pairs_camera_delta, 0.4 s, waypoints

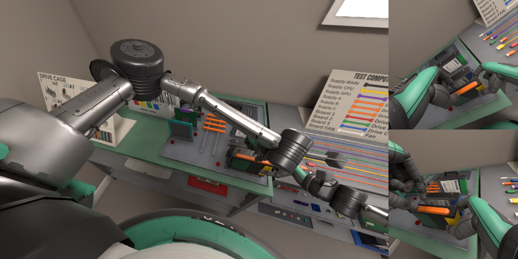R 272 148 515, -74 25 63, 29 -72 63, 20, tips 15 27 124, 24 63 126, 7 63 124, -10 43 56, -22 42 51. L 219 88 450, 3 64 77, -25 75 -61, 4, tips 15 -33 124, 16 -61 126, 6 -43 73, -10 -40 63, -21 -39 59. Base. Head 17 49. Camera 561, -1 -64 -77

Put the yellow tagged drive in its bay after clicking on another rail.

R: position x=+0 y=+1 z=-1 rotation rx=+0.0 ry=+0.2 rz=-0.2 grip=-15 thumb thumb_x=+3 thumb_y=+27 thumb_z=-9 index index_x=-2 index_y=-13 index_z=-4 middle middle_x=-1 middle_y=-12 middle_z=-6 ring ring_x=+0 ring_y=+0 ring_z=+0 little little_x=+0 little_y=+0 little_z=+0 | L: position x=-1 y=-3 z=-5 rotation rx=+0.0 ry=-0.1 rz=+0.1 grip=+5 thumb thumb_x=+0 thumb_y=+4 thumb_z=+1 index index_x=-1 index_y=-2 index_z=-1 middle middle_x=+0 middle_y=+0 middle_z=+2 ring ring_x=+0 ring_y=+0 ring_z=+3 little little_x=+0 little_y=+0 little_z=+1 | base forward=+0 left=+0 turn_left=+0.0 | head pan=+0.0 tilt=-0.2
